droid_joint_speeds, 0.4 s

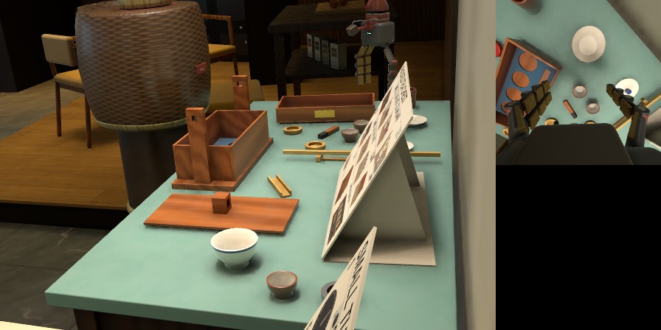R joints -11 52 25 68 0 35 -38, 696 132 909, -1 0 -100, 76 -65 -1, 116. Torso joints 427. Base. Camera 1074 -1478 1313, -42 84 -35, 90 42 -9

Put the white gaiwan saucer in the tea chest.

[-0.06, 0.64, -0.31, -0.69, -0.02, 0.35, 0.34, 0.12, 0.000, 0.000, 0.000, 0.000]
